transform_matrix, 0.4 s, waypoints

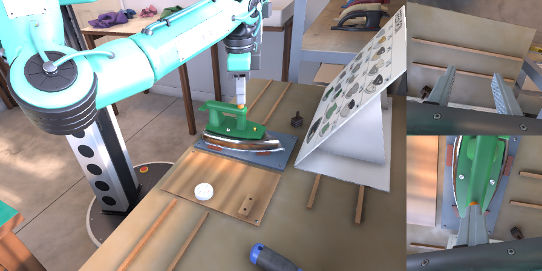R 487 -211 937, 0 0 -100, 0 100 0, 0. L 516 45 987, -1 0 -100, 33 94 0, 50. Base. Camera 527 -794 1254, -20 79 -58, 98 17 -11
right matrix: -1.000 0.001 -0.002 0.487 0.001 1.000 -0.005 -0.211 0.002 -0.005 -1.000 0.937; gripper: 0.000
left matrix: -0.945 0.328 -0.008 0.516 0.328 0.945 0.005 0.045 0.010 0.002 -1.000 0.987; gripper: 0.050
base: 0.000 0.000 0.000

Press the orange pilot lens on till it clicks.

right matrix: -1.000 -0.023 -0.001 0.477 -0.023 1.000 -0.002 -0.238 0.001 -0.001 -1.000 0.954; gripper: 0.035
left matrix: -0.945 0.328 -0.009 0.517 0.328 0.945 0.005 0.045 0.010 0.002 -1.000 0.987
